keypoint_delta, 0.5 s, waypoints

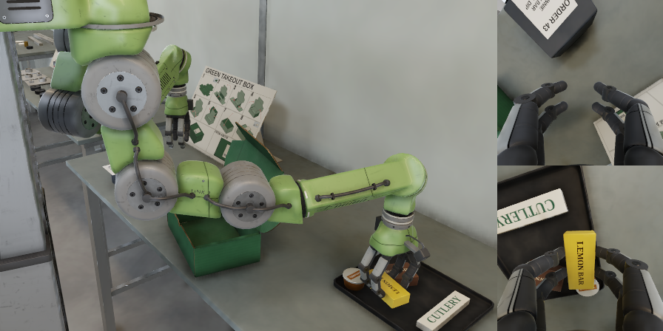R 300 656 826, 1 100 0, -90 1 -43, 40, tips 19 -28 147, 18 29 146, -18 29 147, -18 -28 146. L -211 583 1424, -1 100 0, 9 0 100, 40, tips 18 28 146, 18 -28 147, -18 -28 146, -18 28 147. Base. Camera 1522, 1 42 91, 100 -1 0

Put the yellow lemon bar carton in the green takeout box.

R333459550490500469509499529t500507498i500490498m500490498r500509498 L499500500500500505499500496t500500500i500500500m500500500r500501500 B500500500
